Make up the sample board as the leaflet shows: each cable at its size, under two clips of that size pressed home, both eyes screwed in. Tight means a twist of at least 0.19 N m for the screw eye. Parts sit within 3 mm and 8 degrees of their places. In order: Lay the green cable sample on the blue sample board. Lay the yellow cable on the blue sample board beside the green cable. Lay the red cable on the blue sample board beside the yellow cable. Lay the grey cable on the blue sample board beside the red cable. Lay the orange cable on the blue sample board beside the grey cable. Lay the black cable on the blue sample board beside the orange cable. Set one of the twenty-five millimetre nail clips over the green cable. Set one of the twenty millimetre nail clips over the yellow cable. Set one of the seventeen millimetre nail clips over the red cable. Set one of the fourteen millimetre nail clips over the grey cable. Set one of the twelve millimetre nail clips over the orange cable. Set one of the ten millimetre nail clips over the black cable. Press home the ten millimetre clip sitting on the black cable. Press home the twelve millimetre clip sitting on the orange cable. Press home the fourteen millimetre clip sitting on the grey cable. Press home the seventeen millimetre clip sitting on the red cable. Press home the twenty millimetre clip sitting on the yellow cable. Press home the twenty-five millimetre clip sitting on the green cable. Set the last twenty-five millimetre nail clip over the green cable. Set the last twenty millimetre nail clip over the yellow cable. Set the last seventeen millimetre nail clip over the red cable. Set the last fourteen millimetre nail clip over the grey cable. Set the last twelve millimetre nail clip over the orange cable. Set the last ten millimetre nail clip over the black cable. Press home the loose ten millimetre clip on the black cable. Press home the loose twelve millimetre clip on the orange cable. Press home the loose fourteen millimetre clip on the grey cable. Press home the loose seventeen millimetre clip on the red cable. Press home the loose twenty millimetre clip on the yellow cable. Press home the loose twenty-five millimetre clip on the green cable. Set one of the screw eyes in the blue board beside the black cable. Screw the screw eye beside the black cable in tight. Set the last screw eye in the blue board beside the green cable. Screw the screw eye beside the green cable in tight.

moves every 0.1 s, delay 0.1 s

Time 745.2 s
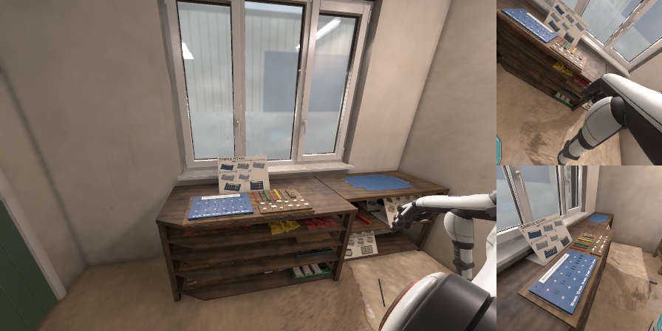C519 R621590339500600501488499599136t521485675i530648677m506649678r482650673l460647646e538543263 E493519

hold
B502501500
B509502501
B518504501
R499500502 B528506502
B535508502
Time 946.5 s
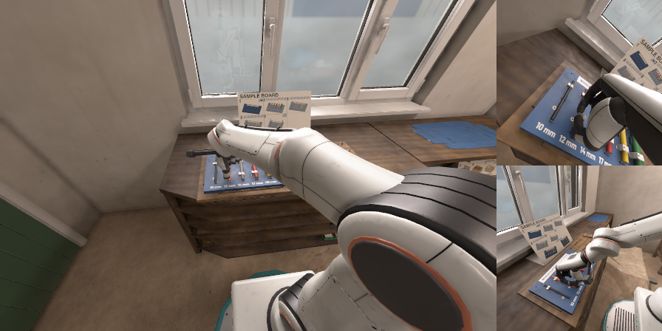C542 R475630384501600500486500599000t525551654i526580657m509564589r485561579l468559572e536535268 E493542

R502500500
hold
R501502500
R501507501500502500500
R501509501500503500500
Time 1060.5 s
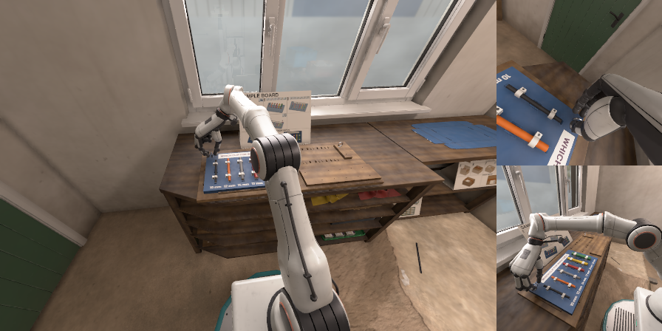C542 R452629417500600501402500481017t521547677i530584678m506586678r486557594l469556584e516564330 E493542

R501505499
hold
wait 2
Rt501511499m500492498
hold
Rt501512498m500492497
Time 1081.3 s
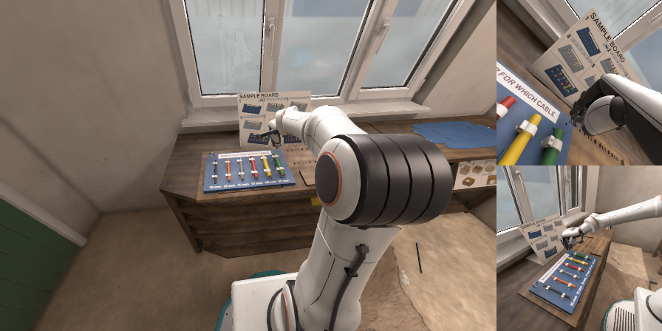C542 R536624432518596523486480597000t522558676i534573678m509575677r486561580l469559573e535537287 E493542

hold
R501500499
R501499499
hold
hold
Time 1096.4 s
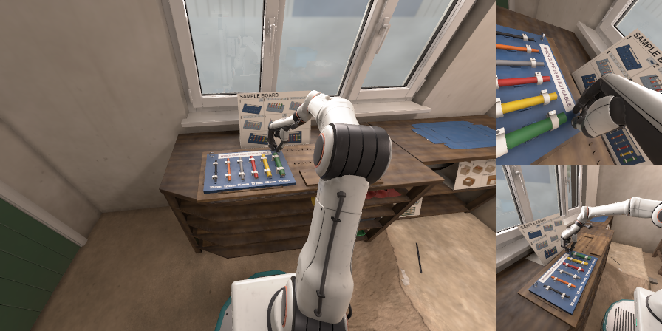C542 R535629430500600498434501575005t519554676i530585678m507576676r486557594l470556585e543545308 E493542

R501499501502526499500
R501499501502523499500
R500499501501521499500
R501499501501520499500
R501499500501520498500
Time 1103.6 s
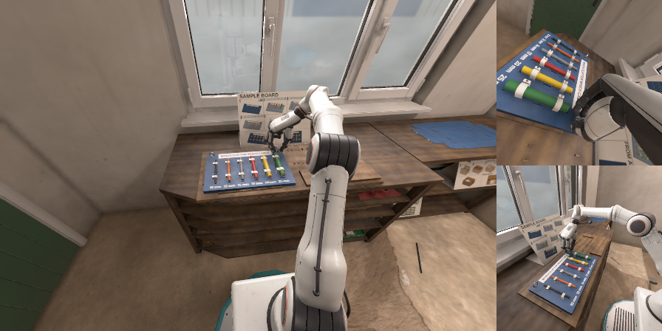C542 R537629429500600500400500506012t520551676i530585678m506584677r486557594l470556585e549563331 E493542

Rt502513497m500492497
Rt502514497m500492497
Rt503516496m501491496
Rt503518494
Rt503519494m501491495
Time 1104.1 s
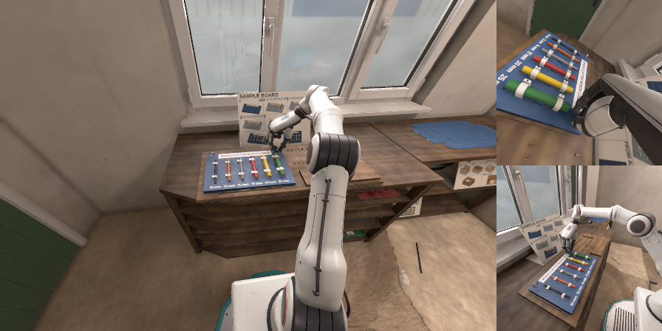C542 R537629429500600500400500506005t520556677i530585678m506580677r486557594l470556585e549564332 E493542

Rt503519494m501491495
Rt504519493m500491495
hold
hold
R497498499501509500500
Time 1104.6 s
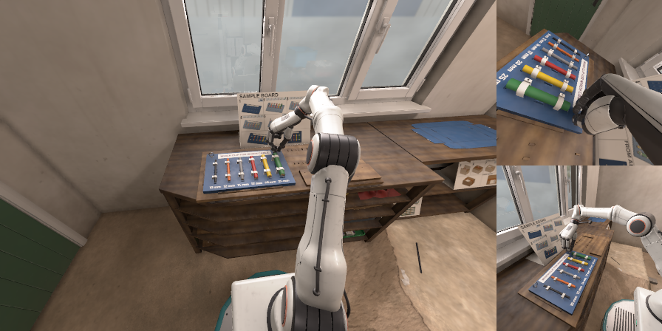C542 R537629429500600500400500506000t521563675i530585678m506578675r486557594l470556585e549564331 E493542

R497498499501519500500
R496498499501527500500t500498500m501494499
R496498500501532500500t500496500
R496498500501534500500t500496500m500495500
R498499500501534500500t501501499m500493498
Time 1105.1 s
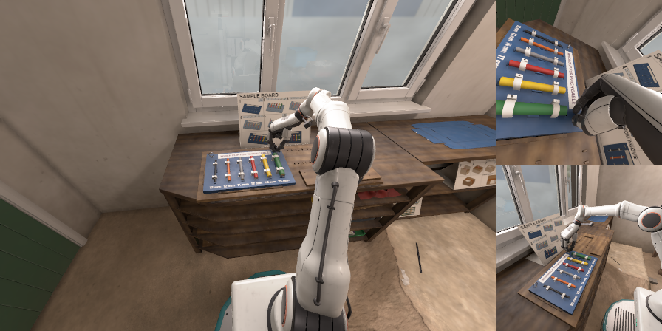C542 R536629430500600499412501548002t521557676i530585678m507577676r486557594l470556585e546551317 E493542

R499499500502532499500t502507498m500492496
R500500500502531499500t504515496m500491495
R500500500502529499500
R500499500502526499500
R500499501501524499500
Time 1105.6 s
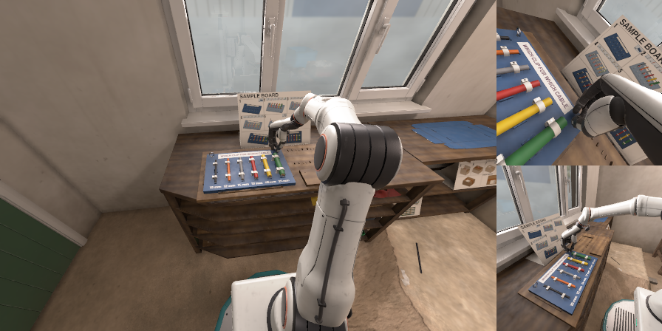C542 R535629430499600499452501588001t521559675i530585678m505577676r486557594l470556585e541542303 E493542

R500499501501521499500
R500499500501520498500
R500498500501519498500t501504499m501492496
R500499500501518499500t501506498m501491495
R501499500501519499500t502508498
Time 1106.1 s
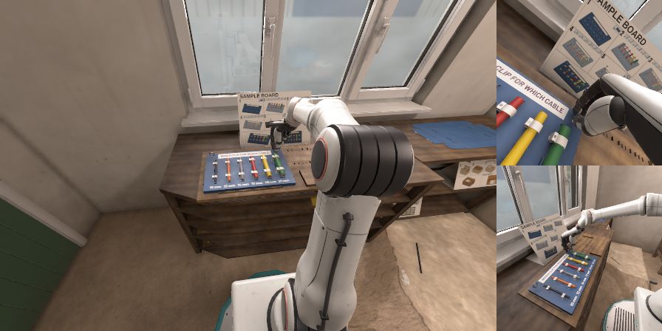C542 R535629431500600500490500599001t522558676i530585678m506576676r486557594l470556585e537540298 E493542

R501499500500519499500t502512496m501491495
R501499501500519499500t503515495
R501499501500519499500t503517494
R501498501500521499500
R501498501500524499500
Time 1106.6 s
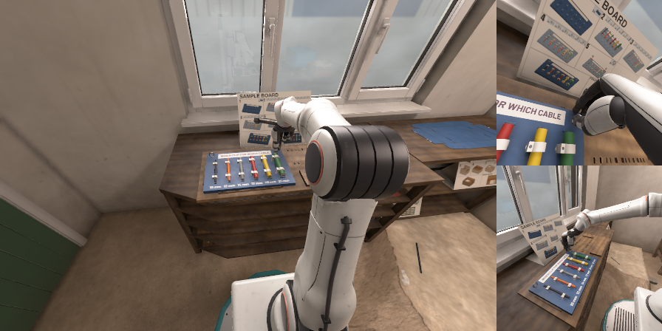C542 R535629432499600500526500597000t522561675i530585678m507576675r486557594l470556585e535540298 E493542

R501498502500526499500
R502498502500532499500
R502498502500537499500
R502498502500540499500
R503498502500540499500
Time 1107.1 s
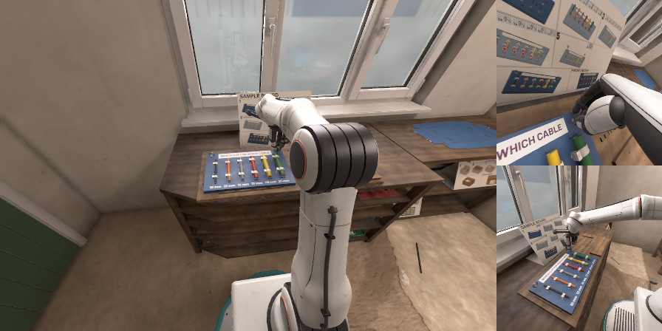C542 R535629433499600501576500566000t522561675i530585678m507576675r486557594l470556585e529545308 E493542

R503498501499539499500
R503498500499536499500t500501499m499494497
R502498500499528499500m499492496
R501498499498518500500
R500499498498510501500t502506497m500491495
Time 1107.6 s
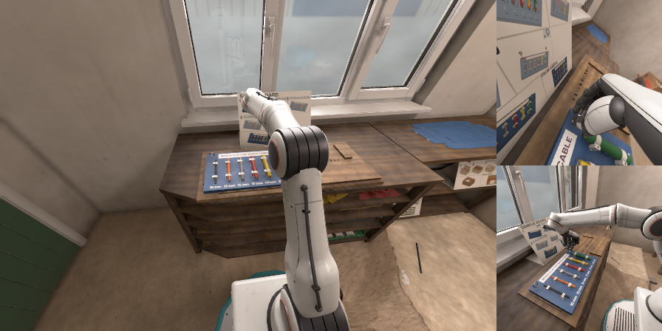C542 R537629433500600502600499508002t521557676i530585678m505576675r486557594l470556585e524556324 E493542

Rt503511496m501491495
Rt504515495m502491495
R498498498499500500500
hold
hold
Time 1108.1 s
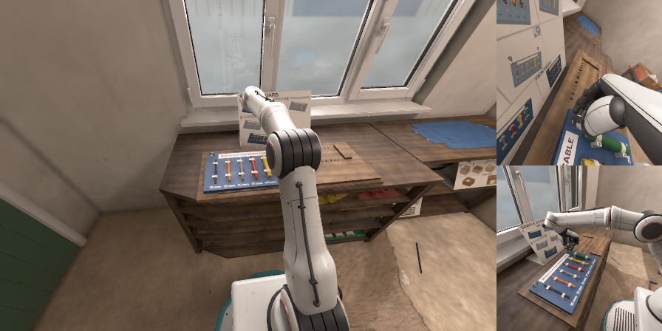C542 R536630433500600500600500503000t522560675i530585678m507576675r486557594l470556585e524558326 E493542

Rt499490501m500505500
Rt500491500
Rt501492500m501505500
Rt499488501m501505499
Rt499492501m500506501
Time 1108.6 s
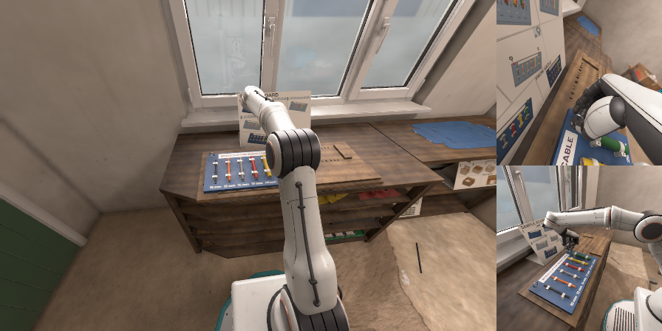C542 R536629433500600500600500503010t523552675i530585678m507581675r486557594l470556585e524558326 E493542

R501500499t498496501m499504502
hold
hold
Rm499500501
hold
hold
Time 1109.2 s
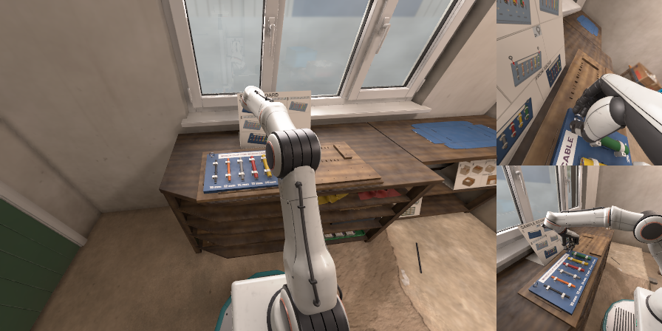C542 R536629433500600500600500503018t521546676i530585678m506586678r486557594l470556585e524558326 E493542

hold
hold
R501499499
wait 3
R501495500
R501491500500498500500
R500487499500494500500
R500485499500488500500
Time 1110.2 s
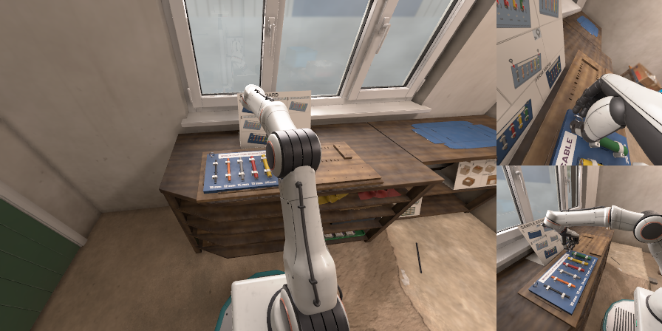C542 R537627433500600500600500505018t521546676i530585678m506586678r486557594l470556585e524556324 E493542

R499489499500477500500
R499494498500467500500
R498498497501462501500
R498498497501459501500
R498499497501460501500
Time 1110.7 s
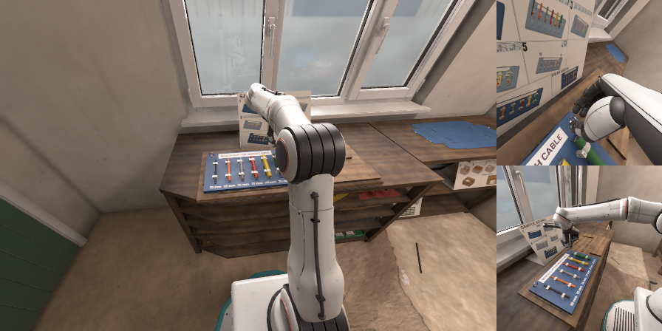C542 R536624433500600499582500557018t521546676i530585678m506586678r486557594l470556585e529544307 E493542

R499499497501461501500
R500499497501466501500
R500498497501471502500
R500499497501475502500
R501498497502478502500
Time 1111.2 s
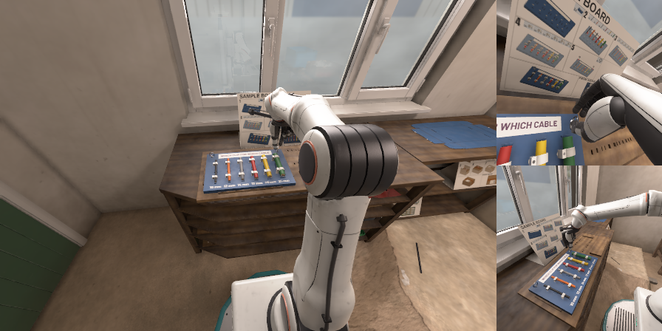C542 R535623432501600499530501595018t521546676i530585678m506586678r486557594l470556585e535540298 E493542

R501499498501481501500
R501499498501481501500
R500500498500481502500
R501499497500482502500
R501499498500481501500
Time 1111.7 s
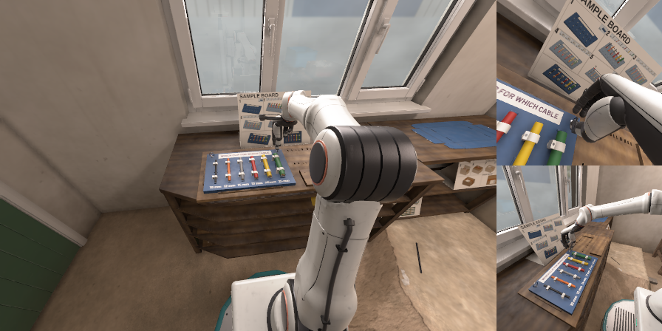C542 R535623431501600500492500600018t521546676i530585678m506586678r486557594l470556585e538540297 E493542

R501499498500481501500
R501500498500480501500
R501500497500478502500
R502499497499476502500
R502499498499474501500
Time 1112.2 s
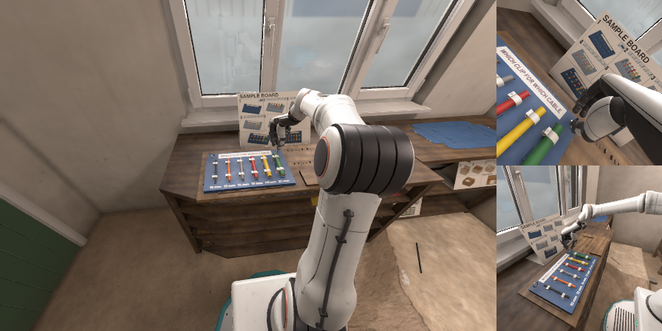C542 R535623430501600500453500589018t521546676i530585678m506586678r486557594l470556585e541542303 E493542

R502500498499472501500
R502500498499470501500
R502501498499467502500
R502503497499467502500
R503508498498477501500
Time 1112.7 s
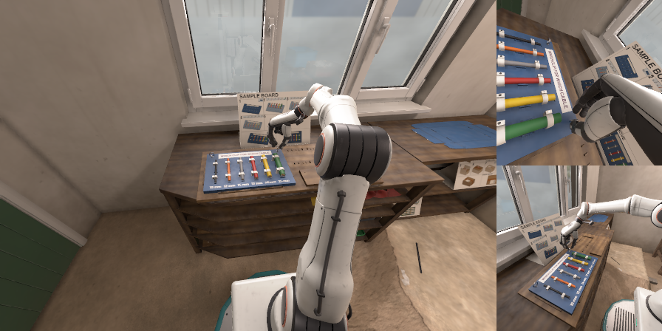C542 R536623430501600502413500549018t521546676i530585678m506586678r486557594l470556585e547551318 E493542

R501511499498489501500
R500512499498496501500
R500510498499499500500
R500506499
hold
